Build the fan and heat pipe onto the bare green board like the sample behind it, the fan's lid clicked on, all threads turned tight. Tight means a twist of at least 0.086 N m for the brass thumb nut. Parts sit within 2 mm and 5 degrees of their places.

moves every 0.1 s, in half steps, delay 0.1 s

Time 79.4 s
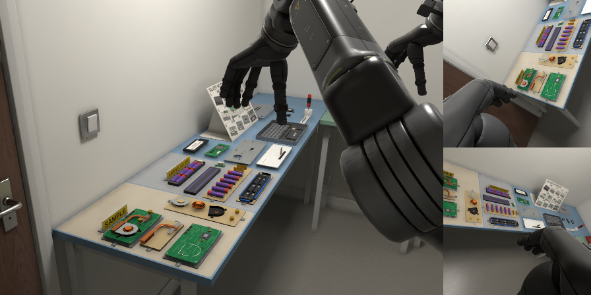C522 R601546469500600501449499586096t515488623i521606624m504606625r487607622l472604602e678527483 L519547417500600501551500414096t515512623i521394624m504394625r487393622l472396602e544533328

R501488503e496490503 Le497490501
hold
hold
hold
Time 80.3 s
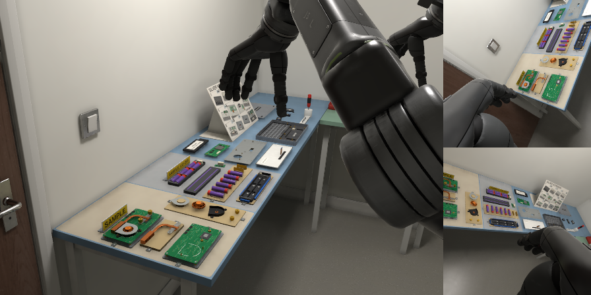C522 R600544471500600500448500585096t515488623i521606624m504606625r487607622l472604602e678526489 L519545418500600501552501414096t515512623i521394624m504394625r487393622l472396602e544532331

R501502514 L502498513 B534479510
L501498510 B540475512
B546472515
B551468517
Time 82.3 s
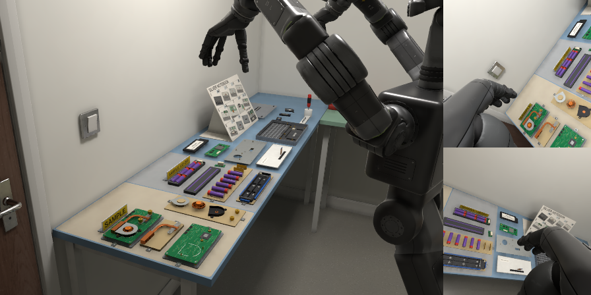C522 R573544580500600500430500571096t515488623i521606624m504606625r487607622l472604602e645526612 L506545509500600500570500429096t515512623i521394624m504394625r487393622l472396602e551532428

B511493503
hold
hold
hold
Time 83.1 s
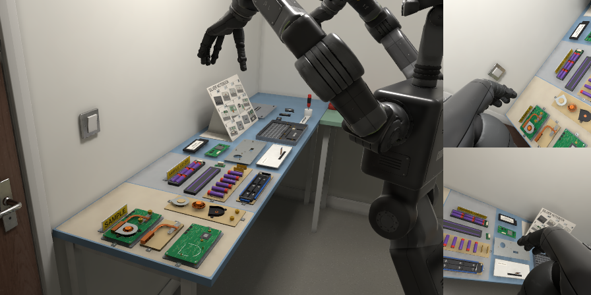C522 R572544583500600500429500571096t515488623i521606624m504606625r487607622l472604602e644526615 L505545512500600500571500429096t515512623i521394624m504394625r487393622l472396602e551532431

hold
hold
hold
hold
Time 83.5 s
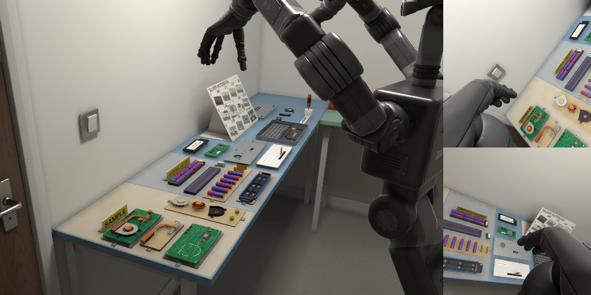C522 R572544583500600500429500571096t515488623i521606624m504606625r487607622l472604602e643526615 L505545512500600500571500429096t515512623i521394624m504394625r487393622l472396602e551532431

hold
hold
Li501500500r500513502l500503502
Li502500500m501500500r501546492l502524507
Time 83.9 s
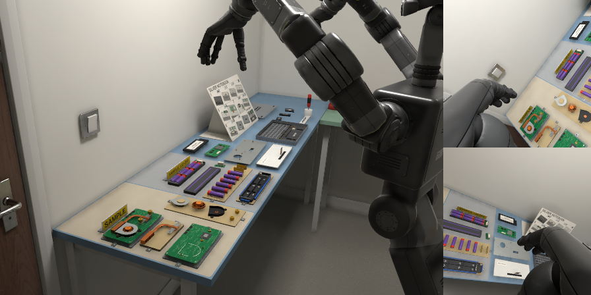C522 R572544583500600500429500571096t515488623i521606624m504606625r487607622l472604602e644526615 L505545512500600500571500429096t515512623i521394624m504394625r487393622l472396602e551532431

Lm502500500r502561468l506556494
Li502500500r502551450l507562465
Lr501521455l504540454
Lr501505474l502511463
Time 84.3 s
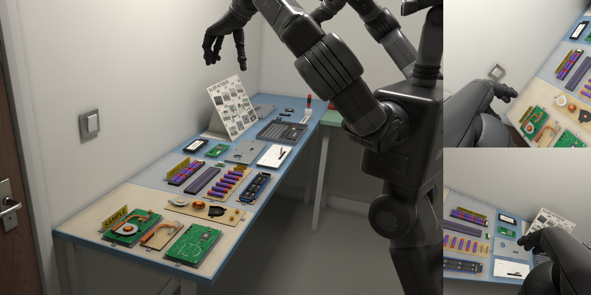C522 R572544583500600500429500571096t515488623i521606624m504606625r487607622l472604602e643526615 L505545512500600500571500429096t515512623i523395624m506394625r490459584l478459586e551532431

Ll501499487
Ll500498496
L502498501r500500498l500499498
L496500498500498500500l500500498
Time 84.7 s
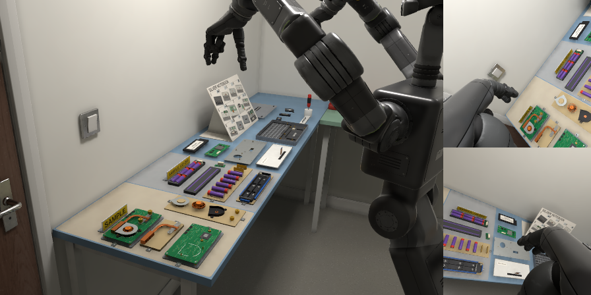C522 R572544583500600500429500571096t515488623i521606624m504606625r487607622l472604602e643526615 L505545512500600500571500429096t515512623i524395624m506394625r490460567l478461561e551532431

L489504492503496499500
L479508484505492498500e500512488
L471512477507488499500e501516485
L462514470508484498500e502518483
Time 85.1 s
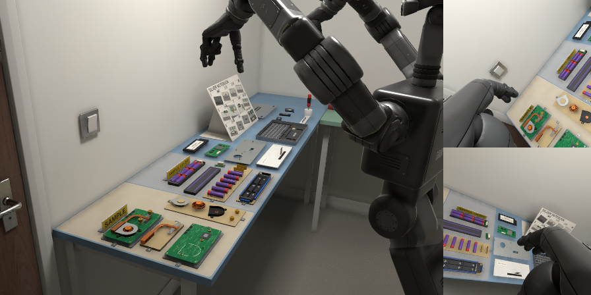C522 R572544583500600500429500571096t515488623i521606624m504606625r487607622l472604602e643526615 L501547509501600503574501432096t515512623i524395624m506394625r490460566l479461560e551534429

L455522466508482498500e499526481
L447528459511480497500e498530478
L443538455511478497500e497536476
L437546449512478495500e496542475
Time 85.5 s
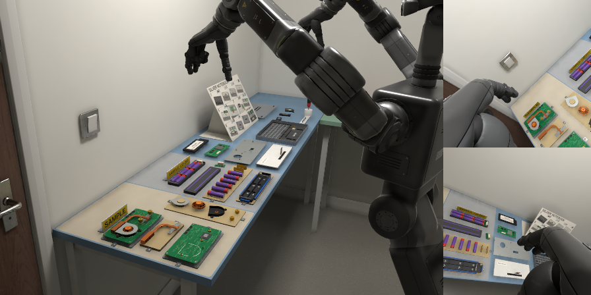C522 R572544583500600500429500571096t515488623i521606624m504606625r487607622l472604602e643526615 L492552502502599510582504442096t515512623i524395624m506394625r490460566l479461560e550539425

L435556448512476495500e495546477
L432566449511476492500e494548478
L432578449511474492500e490552481
L432586453509476491500e489556483
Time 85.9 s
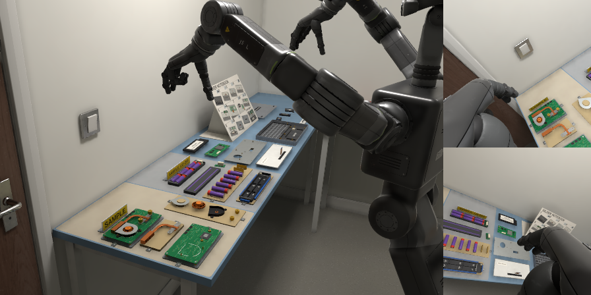C522 R572544583500600500429500571096t515488623i521606624m504606625r487607622l472604602e644526615 L479564492505598518590504456096t515512623i524395624m506394625r490460566l479461560e549548421

L435596460509478491500e484560487
L440606467508480490500e484560491
L445612475507480492500e482562495
L450618484504482493500e478560502
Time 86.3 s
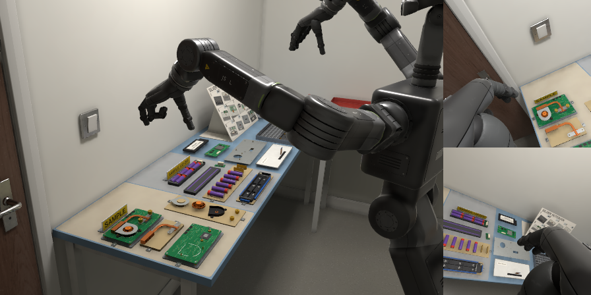C522 R572544583500600500429500571096t515488623i521606624m504606625r487607622l472604602e644526615 L467584485508596525595500469096t515512623i524395624m506394625r490460566l479461560e546560419

L455620496501486494500e476558507
L460624506499490493500e472554514
L465622517497492494500e469554519
L472620526496494495500e467548523
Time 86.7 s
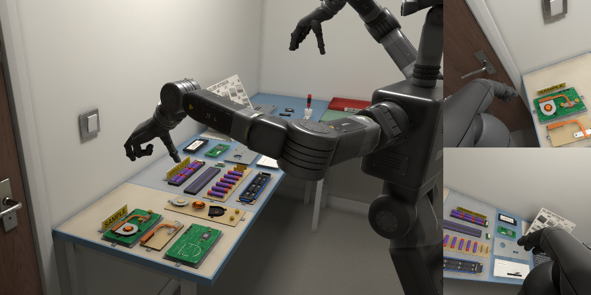C522 R572544583500600500429500571096t515488623i521606624m504606625r487607622l472604602e644526615 L459608485511596526597496477096t515512623i524395624m506394625r490460566l479461560e541570421

L479612534492498498500e467542527
L483606539491500500500
L488596543490502501500
Re495500497 L489588544489504503500e469528535
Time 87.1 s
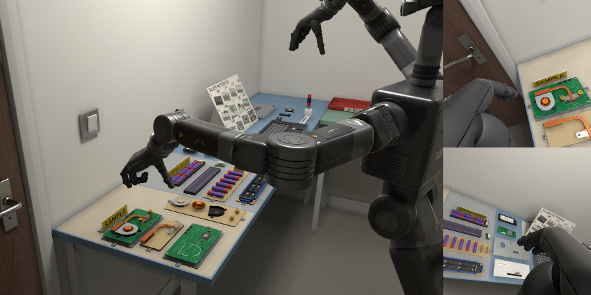C522 R572544583500600500429500571096t515488623i521606624m504606625r487607622l472604602e644526615 L455628491512597522597493477096t515512623i524395624m506394625r490460566l479461560e535578427

L493578546489508503500e468522537
L490568547489510508500e469514540
L493564546487510507500e472510539
L495550538488510509500e475502534
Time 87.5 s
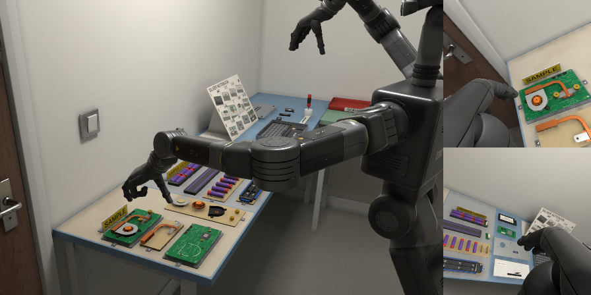C522 R572544583500600500429500571096t515488623i521606624m504606625r487607622l472604602e643526615 L452644500510599513596494472096t515512623i524395624m506394625r490460566l479461560e530581434

L497540535488510509500e477500533
L495530529488510509500e481500531
L496526528489510508500e481496531
L495520522491508509500e487496525
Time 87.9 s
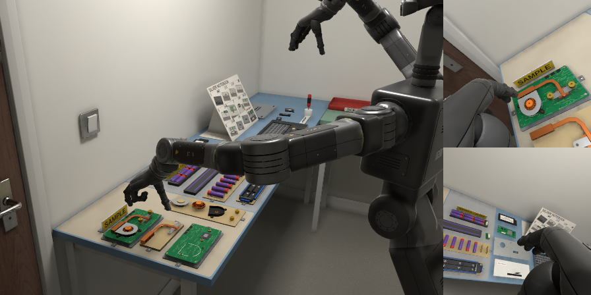C522 R572544583500600500429500571096t515488623i521606624m504606625r487607622l472604602e643526615 L451649505505600506594497466096t515512623i524395624m506394625r490460566l479461560e526581440

L495514518492508507500e488496521
L497510514493506508500e491494516
L499506511494506506500
L501502507
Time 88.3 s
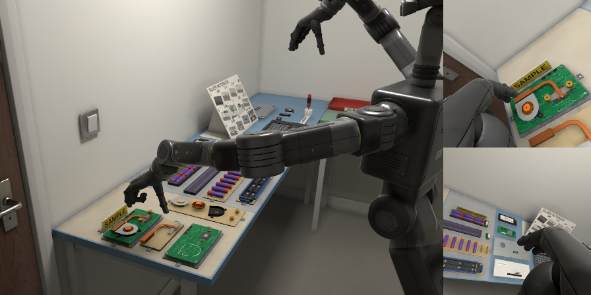C522 R572544583500600500429500571096t515488623i521606624m504606625r487607622l472604602e643526615 L449652508501600501593500462096t515512623i524395624m506394625r490460566l479461560e524580444

L502500505496502503500
hold
hold
hold
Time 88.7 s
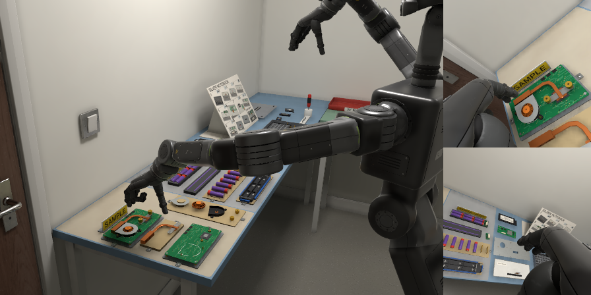C522 R572544583500600500429500571096t515488623i521606624m504606625r487607622l472604602e643526615 L449653509500600500592500461096t515512623i524395624m506394625r490460566l479461560e523580445

hold
hold
L503496499
L505494498
hold
L504494500
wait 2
L504506500t500496501i500507501m500504500
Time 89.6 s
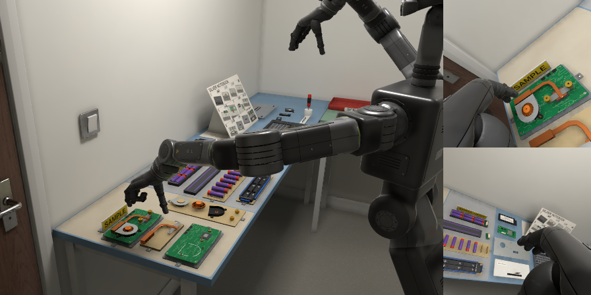C522 R572544583500600500429500571096t515488623i521606624m504606625r487607622l472604602e643526615 L449652509500600500592500461096t515512623i524395624m506394625r490460566l479461560e523580444

L504516500t500491501i500512501m500509500
L504530500t500489501i500514501m500512500
L502534501t500487500i500512500m500512500
L502538501t500488500i500511500m500512500
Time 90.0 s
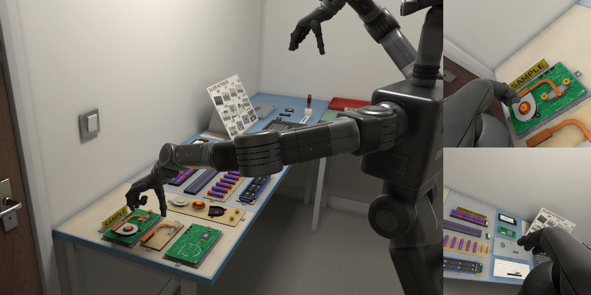C522 R572544583500600500429500571096t515488623i521606624m504606625r487607622l472604602e643526615 L450657509500600500592500461078t515501624i524410626m506406625r490460566l479461560e523581446

L502534501t500487500i500511500m500512500
L504532502t500486500i500511500m500512500
L504528500502500501500t500488500i500512500m500512500
L504526500t500489500i500512500m500512500
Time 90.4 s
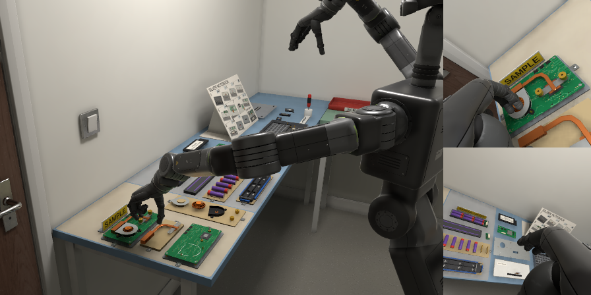C522 R572544583500600500429500571096t515488623i521606624m504606625r487607622l472604602e643526615 L449664509500600500592500461047t515485624i524424626m506421625r490460566l479461560e522583448

L503520499t500491500i500506500m500512500
L502512501t500491500i500506500m500505500
L502502501500500500500t500498500m500505500
Lt500497500
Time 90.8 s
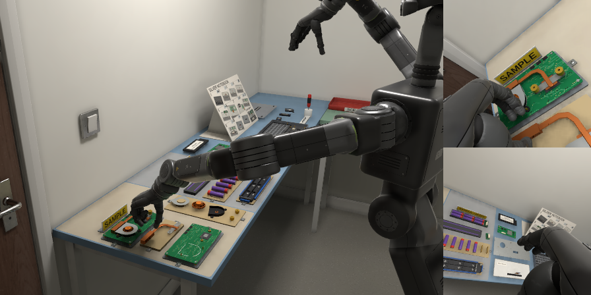C522 R572544583500600500429500571096t515488623i521606624m504606625r487607622l472604602e643526615 L449667509500600500592500461028t515475624i524432626m506431625r490460566l479461560e522584449

Li500502499
Lt500493499i499504499m500504499r500500498l500499498
L503502499t500499500i500501500m500501500r500500501l500500499
L504512500t500499500i500499500r500500501
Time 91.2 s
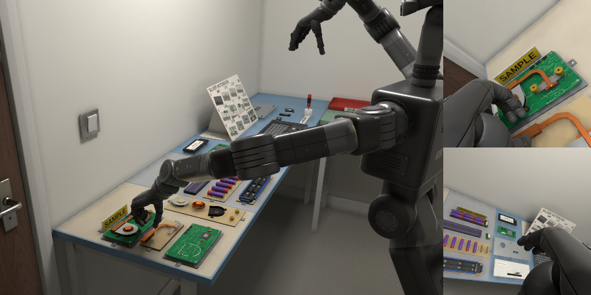C522 R572544583500600500429500571096t515488623i521606624m504606625r487607622l472604602e643526615 L449667509500600500592500461021t515471624i523436625m506435625r490460565l478461559e522584449

L505526498r500500501l501500501
L505536498t500501500
L504536500
L504528502e496504516
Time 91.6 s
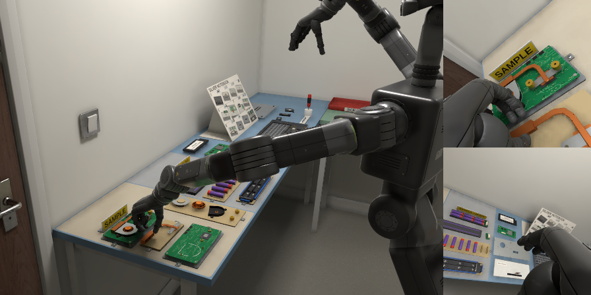C522 R572544583500600500429500571096t515488623i521606624m504606625r487607622l472604602e643526615 L450674509500600500592500461024t515473624i524434625m506434625r490460566l479461560e521587451

L504516502
hold
hold
hold
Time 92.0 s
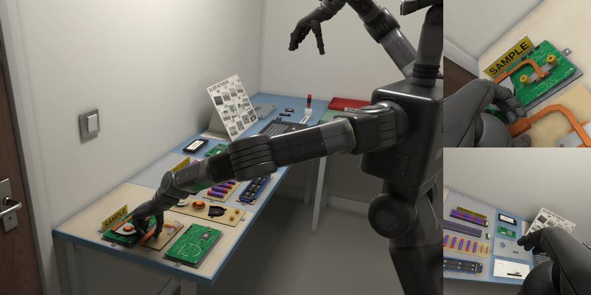C522 R572544583500600500429500571096t515488623i521606624m504606625r487607622l472604602e643526615 L450676509500600500592500461024t515473624i524434625m506434625r490460566l479461560e521587452

Lt500498500i500501500m500503500
Lt500495500i500504500m500505500
hold
Lt500496500i500504500m500505500
Lt500496500i500504500m500505500
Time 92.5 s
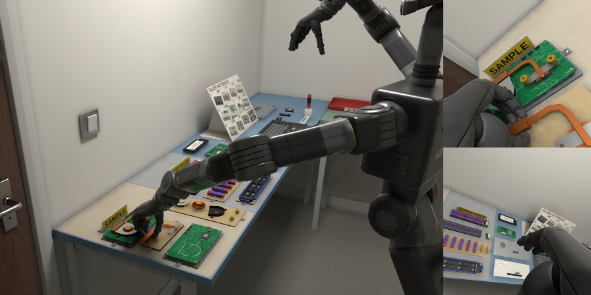C522 R572544583500600500429500571096t515488623i521606624m504606625r487607622l472604602e643526615 L450676509500600500592500461015t515468624i524438625m506439625r490460566l479461560e521587452

Lt500496500i500504500m500505500
L503498499t500501500i500504500m500500499
Lt500498499i500499500m500502499
Lt500492498i499501499m500504498r500500499l500500499
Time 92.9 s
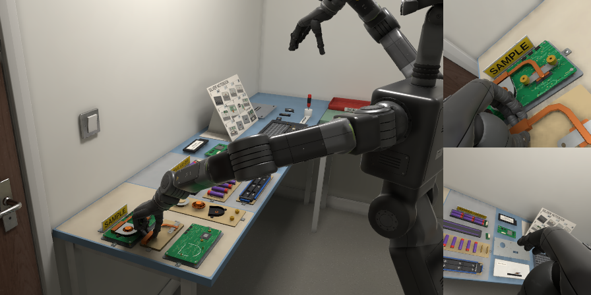C522 R572544583500600500429500571096t515488623i521606624m504606625r487607622l472604602e643526615 L450676509500600500592500461013t515468624i524440625m506441625r490460566l479461560e521587452

Lt501487496i499504498m500507497r500500497l500500497
L503496499t501485495i499506498m500507497
L503490499i499506498m500507497r500500497
L503482499t501487496r500500497l501499498
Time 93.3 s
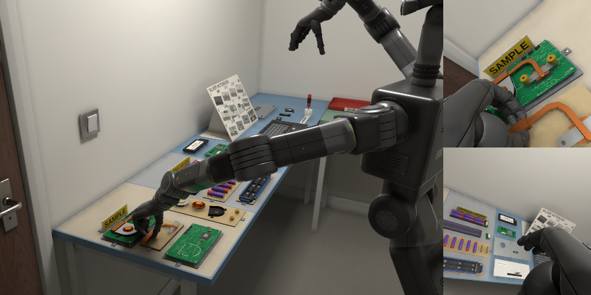C522 R572544583500600500429500571096t515488623i521606624m504606625r487607622l472604602e643526615 L450676508500600500592500461010t516466624i524440625m506441625r490460563l479461557e521587452

L506470501l501499498
L513462498m499508497r500500497l501499498
L532456488r500500497l500500498
L552456476500502500500
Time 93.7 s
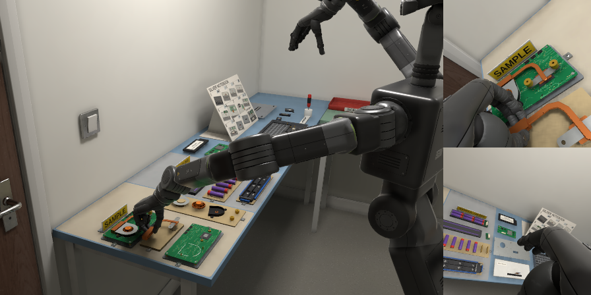C522 R571544583500600500429500571096t515488623i521606624m504606625r487607622l472604602e643526615 L452670508500600500592500461010t516466624i523440625m506442625r490460560l479460554e522584448

L577466467t500487496m500507497r500499497l500500498
L593482460
L595498461
L583506466501500498500r500499499l500499499
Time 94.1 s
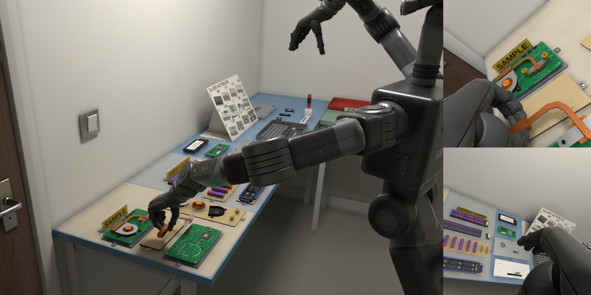C522 R572544583500600500429500571096t515488623i521606624m504606625r487607622l472604602e643526615 L469667500500600500592500461010t516466624i523440625m506442625r490459557l479460552e530581434

L558510477
L537512486
L519508494r499499499l500499499
hold
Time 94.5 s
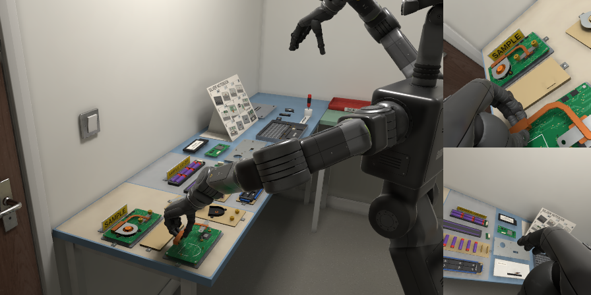C522 R572544583500600500429500571096t515488623i521606624m504606625r487607622l472604602e643526615 L476669498500600501592500461010t516466624i523440625m506442625r490458557l478459552e533581429

hold
hold
hold
L502498501
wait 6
L501498503
hold
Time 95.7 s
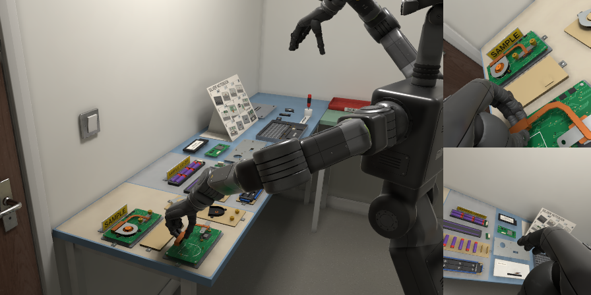C522 R572544583500600500429500571096t515488623i521606624m504606625r487607622l472604602e643526615 L476669498501600501592500461010t516466624i523440625m506442625r490458556l478458551e533581429

hold
hold
L500502500500506500500
L500506500499510502500
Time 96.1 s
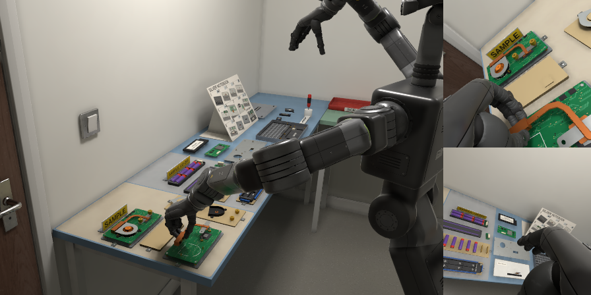C522 R572544583500600500429500571096t515488623i521606624m504606625r487607622l472604602e643526615 L475669498501600501592500460010t516466624i523440625m506442625r490458556l478458551e533581430

L500510500499514502500
L501508503499514502500
Lt499487496m499508496r500499500
hold
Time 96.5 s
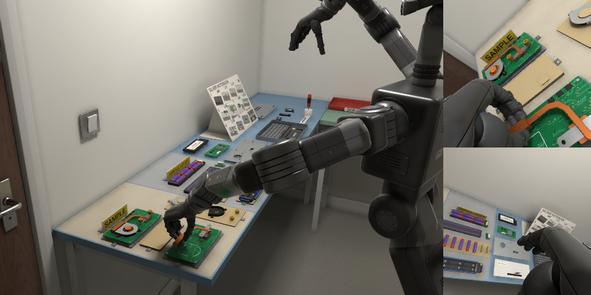C522 R572544583500600500429500571096t515488623i521606624m504606625r487607622l472604602e643526615 L475671498500600500588500452010t515466624i523440625m506442625r490458556l478458551e533581430

hold
L504502502
L504506502
L504512502
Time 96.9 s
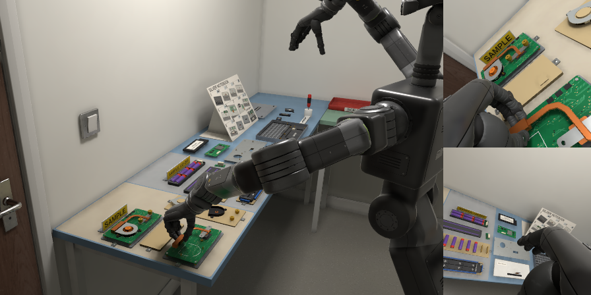C522 R572544583500600500429500571096t515488623i521606624m504606625r487607622l472604602e643526615 L475672498500600500588500452010t515467624i523440625m505442625r490457556l478458551e532581430

L504512502
L502512501
L503510499
L503506499
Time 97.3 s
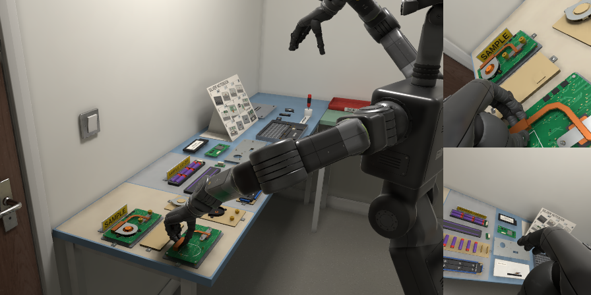C522 R572544583500600500429500571096t515488623i521606624m504606625r487607622l472604602e643526615 L475675498500600500588500452010t515467624i523440625m505442625r490457556l478458551e532582432

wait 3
Lt500493498i500503499m500504498
Lt501500500i500501500m500501500
L502498501500498500500t500501500i500499500m500499500
L502496501t500502500i500498500m500499500
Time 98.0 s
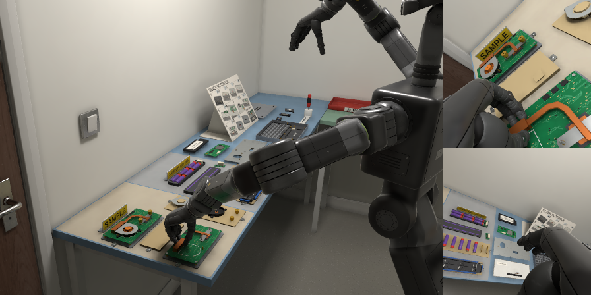C522 R572544583500600500429500571096t515488623i521606624m504606625r487607622l472604602e643526615 L475675498500600500588500453012t515468624i523439625m505441625r490457556l478458551e532582432

L502488501t500502500i500498500m500498500
L503478504500502500500t500503500i500497500m500497500
L508462511500514500500t500508500i500491500m500490500r500501502l501502502
L514456524500526500500t500513500i500486500m500485500r500502506l500501503
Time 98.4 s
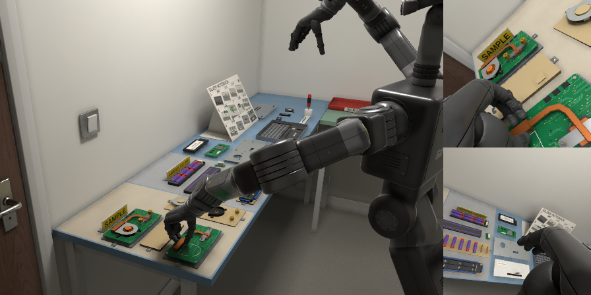C522 R572544583500600500429500571096t515488623i521606624m504606625r487607622l472604602e643526615 L476672499500600500587500451020t515471624i523435625m505437625r490457557l478458551e532581431

L523462540500536500500t500517500i500482500m501482500r500501505l501502506
L529476555500542500500t500518500i500481500m501481500r500501503l500501504
L535488565500544500500t500514500m501486500r500500502
L537494570500544500500r500500502l500500502
